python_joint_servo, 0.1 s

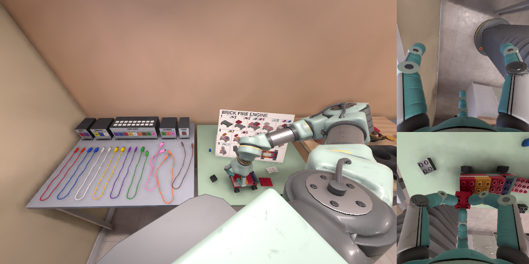R joints 70 80 -111 135 -145 77 5, 256 -361 104, 0 1 -100, -80 -61 0, 23, tips 0 -19 132, 17 10 133, -16 9 132. L joints 128 86 -94 131 -127 150 -88, 269 408 429, 0 0 -100, 25 -97 0, 142, tips 0 82 147, 71 -41 147, -71 -41 147. Torso joints 467. Base. Head -31 45. Camera 93 -42 725, 60 -36 -71, -51 -86 0
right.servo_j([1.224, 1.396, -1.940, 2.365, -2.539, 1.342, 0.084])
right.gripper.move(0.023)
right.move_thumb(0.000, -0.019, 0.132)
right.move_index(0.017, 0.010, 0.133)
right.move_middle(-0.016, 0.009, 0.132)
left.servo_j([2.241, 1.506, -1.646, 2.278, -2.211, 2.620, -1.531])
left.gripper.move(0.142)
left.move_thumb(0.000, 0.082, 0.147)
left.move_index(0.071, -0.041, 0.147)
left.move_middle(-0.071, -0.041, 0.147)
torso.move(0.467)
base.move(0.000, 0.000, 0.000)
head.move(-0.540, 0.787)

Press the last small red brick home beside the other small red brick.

right.servo_j([1.220, 1.404, -1.944, 2.377, -2.559, 1.344, 0.085])
right.gripper.move(0.008)
right.move_thumb(0.000, -0.018, 0.131)
right.move_index(0.015, 0.009, 0.132)
right.move_middle(-0.014, 0.008, 0.130)
